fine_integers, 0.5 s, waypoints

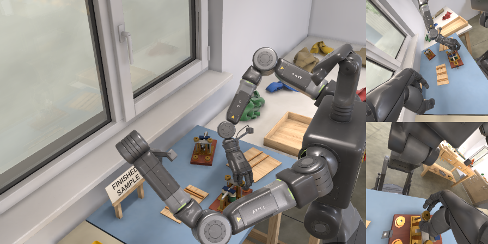R 297 14 97, 0 0 -100, -83 55 0, 32, tips 16 23 124, 24 70 125, 6 70 125, -10 40 66, -22 39 59. L 449 380 344, 0 -1 -100, -26 97 -1, 17, tips 15 -24 124, 15 -69 126, 7 -43 74, -10 -40 66, -21 -40 59. Base. Camera -118 1156 1167, 43 -72 -54, -87 -49 -4
29719,1351,9696,14888,-27661,-9,3158,1570,2341,12449,2397,7012,12535,645,6985,12518,-990,4030,6621,-2151,3923,5945,44920,37962,34405,-4068,31136,-102,1664,1526,-2426,12439,1525,-6868,12568,654,-4313,7410,-972,-4007,6577,-2099,-3950,5904,0,0,0

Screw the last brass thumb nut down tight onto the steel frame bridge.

29850,1229,9575,18812,-25121,8,1769,1610,3341,12247,2298,6264,12439,643,6294,12439,-991,4038,6557,-2151,3922,5845,44902,37963,34369,-4069,31135,-107,1694,1539,-2414,12441,1518,-6844,12563,648,-4329,7347,-981,-4026,6535,-2071,-3953,5908,-6,-5,-2
